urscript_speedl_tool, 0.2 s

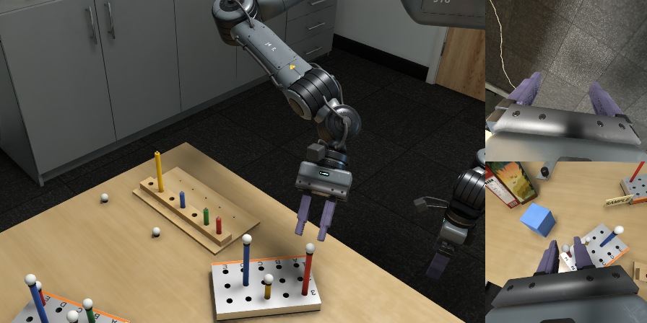R 134 665 692, -26 69 -68, -93 0 36, 31. L 466 891 837, -16 99 -5, 45 12 88, 94. Base. Camera 1594, 1 59 81, 100 -1 0

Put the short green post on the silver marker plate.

speedl(in_tool([0.007, 0.134, -0.139, -0.12, 0.01, 0.13]), a=5) # right
rq_move(185) # right
speedl(in_tool([0.000, 0.000, 0.000, 0.00, 0.00, 0.00]), a=5) # left
rq_move(0) # left
set_base([0.000, 0.000, 0.00])
